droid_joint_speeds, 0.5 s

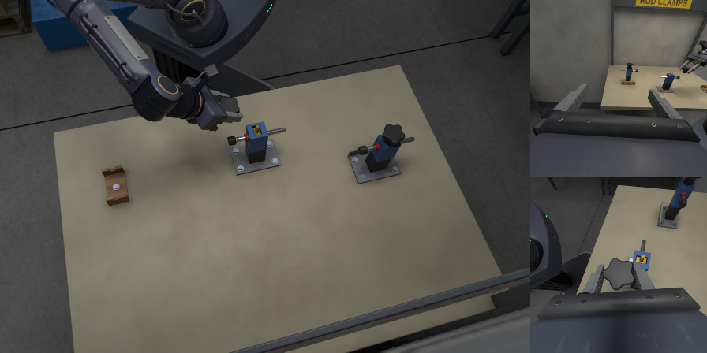R joints -61 -33 -91 101 -5 73 84, 327 -404 197, 32 64 -70, 89 -45 0, 50. L joints 40 -17 -5 133 69 77 49, 338 230 326, 69 -71 -16, -72 -69 -4, 110. Torso joints 533. Base. Camera 647 -891 1074, -17 39 -90, 87 50 5

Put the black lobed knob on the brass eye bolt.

[-0.61, -0.05, -0.32, -0.16, -0.07, -0.16, 0.22, 0.63, 0.00, 0.00, 0.00, 0.00, 0.00, 0.00, 0.00, 0.00, 0.000, 0.000, 0.000, 0.000]
